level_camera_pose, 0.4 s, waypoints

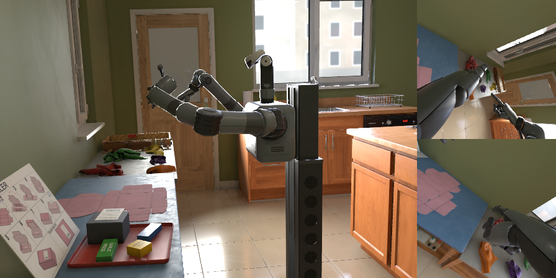R -143 212 2209, 0 100 0, -99 0 -10, 0, tips 36 81 87, 33 143 96, 6 41 65, -13 36 60. L -202 70 1919, 35 -5 93, 82 -47 -33, 27, tips 59 -103 74, 33 -140 100, 6 -153 101, -22 -144 97. Base. Camera 1351, -1 16 99, 100 4 0
R464553802500600500401500490000t500500500i500500500m500500500r500500500 L450518730535495593582453467027t500500500i500500500m500500500r500500500 B500500500

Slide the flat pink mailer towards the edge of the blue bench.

R464553802500600500400500490000t500500499r500501499 L436501706492431572559439447027i500497495
